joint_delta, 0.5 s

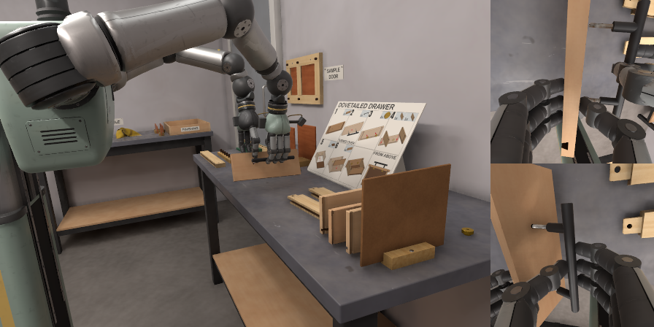R joints 110 -10 -123 62 -54 39 -99, 586 124 920, -6 18 -98, 1 -98 -18, 6, tips 0 -13 144, 23 11 146, 0 11 146, -23 11 146. L joints 118 43 -125 103 -57 25 -118, 543 197 924, -1 -28 -96, 1 -96 28, 12, tips 0 15 143, 23 -15 146, 0 -15 146, -23 -15 146. Torso joints 679. Base. Camera 201 -820 1141, 28 93 -22, 95 -31 -7

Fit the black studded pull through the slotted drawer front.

R495488498489502501503494t500517492i500489495m500490496r500489495 L501502500502500499500488t500479490i500512495m500512495r500512496 B500500500
